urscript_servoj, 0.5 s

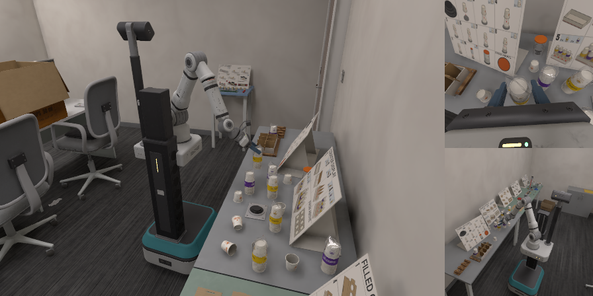R joints 114 26 124 -78 -36 -142, -38 -545 951, 33 -70 -64, -90 -43 1, 50. Torso joints 485. Base. Camera -1353 -864 1606, 84 33 -43, 37 -93 -1
servoj([1.9832, 0.4575, 2.1675, -1.3610, -0.6337, -2.4697])
rq_move(138)
set_torso([0.485])
set_base([0.000, 0.000, 0.0000])

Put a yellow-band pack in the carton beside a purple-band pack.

servoj([1.8259, 0.3640, 2.2324, -1.3794, -0.6153, -2.4276])
rq_move(158)
set_base([0.000, 0.000, -0.0001])
